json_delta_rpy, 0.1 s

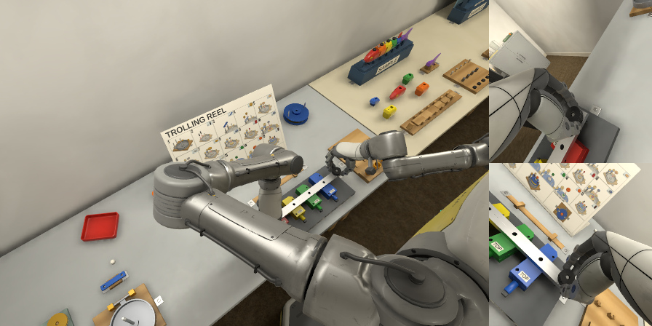R 436 -198 76, -1 1 -100, 97 23 -1, 24, tips 15 29 134, 26 70 135, 7 68 135, -11 47 60. L 432 139 76, 0 -1 -100, 85 -53 0, 24, tips 15 -28 134, 26 -69 135, 6 -68 135, -11 -47 60. Base. Camera 157 421 952, 47 -35 -81, -60 -80 -1

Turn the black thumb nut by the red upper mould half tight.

{"right": {"position": {"x": -0.3, "y": -0.1, "z": 1.0}, "rotation": {"roll": 0.4, "pitch": 0.1, "yaw": -11.6}, "grip": 0.08, "thumb": {"thumb_x": 0.0, "thumb_y": -1.9, "thumb_z": 0.0}, "index": {"index_x": -0.1, "index_y": 1.5, "index_z": 0.8}}, "left": {"position": {"x": 0.2, "y": 0.5, "z": 0.0}, "rotation": {"roll": -0.1, "pitch": 0.1, "yaw": -11.6}, "grip": 0.09, "thumb": {"thumb_x": -0.1, "thumb_y": 2.4, "thumb_z": 1.0}, "index": {"index_x": 0.9, "index_y": -1.2, "index_z": 0.2}, "middle": {"middle_x": -0.4, "middle_y": -1.3, "middle_z": 1.2}}}
